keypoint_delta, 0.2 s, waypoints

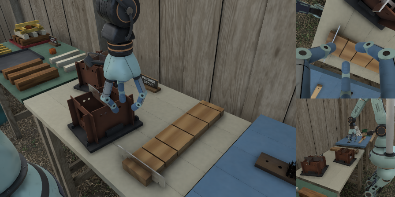R -77 352 524, -4 100 0, 72 2 69, 41, tips 0 -28 146, 24 14 147, -24 15 146. Base. Camera 543, -2 54 84, 100 3 0

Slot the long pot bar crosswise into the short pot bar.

R528510455504500493508499502t500500500i500500500m500500500 B500500500
